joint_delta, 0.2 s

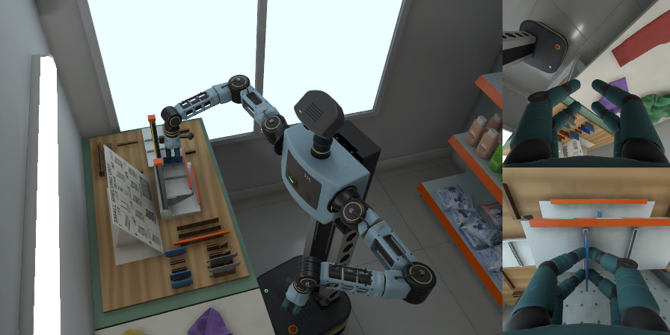R joints 66 97 -74 97 93 -77 -72, 393 -534 187, 10 2 -100, 30 95 5, 0, tips 18 -6 131, 19 7 131, -19 7 131, -19 -6 131. L joints 53 92 -47 132 97 -87 -110, 357 311 251, 7 -11 -99, 87 49 0, 15, tips 19 15 131, 19 -16 131, -19 -15 131, -19 16 131. Torso joints 769. Base. Camera 853 808 1611, -37 -58 -73, -85 52 2

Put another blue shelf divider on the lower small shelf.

R497500497500499506500500t500515492i500476486m500476485r500523486 L500500500500500500500501t500500499i500500499m500499500r500500500
